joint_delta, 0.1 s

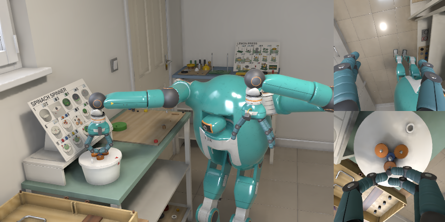R joints 126 2 109 73 79 89 -9, 593 -342 136, 3 -8 -100, -78 62 -7, 2, tips 0 -12 130, 12 11 131, -12 4 129. L joints 109 86 -57 117 -64 105 -28, 390 260 234, 0 0 -100, 0 -100 0, 126, tips 0 75 145, 12 -74 147, -12 -74 147. Torso joints 433. Base. Camera 1535 647 775, -78 -52 -33, -54 84 -5

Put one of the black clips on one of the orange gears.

R494496503502506493500498t500503498i500496498m500499500 B500500500
